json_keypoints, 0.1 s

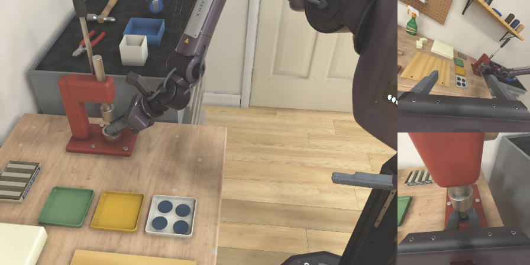R 399 -611 64, 56 -60 -57, -73 -68 0, 16. L 389 31 330, 43 -86 -27, -74 -51 44, 110. Camera 714 154 766, -46 -58 -68, -78 63 0
{"right": {"points": [331.4, -539.1, 133.4, 411.9, -598.3, 64.5, 385.4, -623.1, 64.4]}, "left": {"points": [336.9, 134.4, 361.9, 340.6, -2.0, 358.3, 436.9, 64.2, 301.1]}}

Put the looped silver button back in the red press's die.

{"right": {"points": [333.9, -541.3, 130.2, 414.0, -600.8, 61.4, 388.3, -624.9, 61.3]}, "left": {"points": [336.1, 135.1, 361.8, 339.9, -1.2, 358.3, 436.2, 64.8, 301.2]}}
